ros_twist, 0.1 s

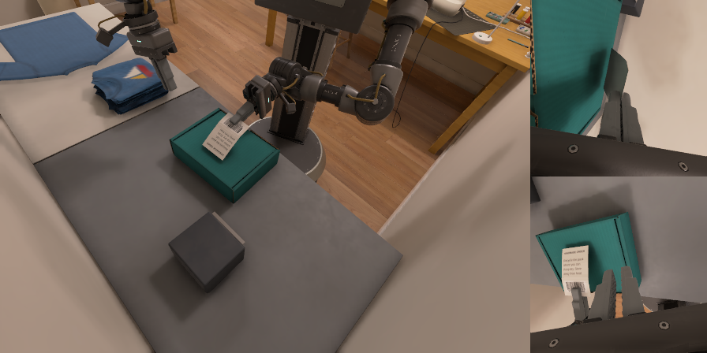R 588 -210 196, 11 32 -94, -31 -89 -34, 9. L 561 -45 123, 91 -33 -26, 25 -9 96, 0. Base. Camera 1035 168 625, -56 -13 -82, -36 93 10

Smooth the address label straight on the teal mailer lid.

right_twist: {linear: {x: 0.044, y: 0.103, z: -0.021}, angular: {x: -0.21, y: 0.10, z: 0.00}}
right_gripper: {position: 0.011}
left_twist: {linear: {x: 0.006, y: -0.004, z: -0.015}, angular: {x: 0.00, y: 0.00, z: 0.00}}
left_gripper: {position: 0.001}
cmd_vel: {linear: {x: 0.000, y: 0.000}, angular: {z: 0.00}}
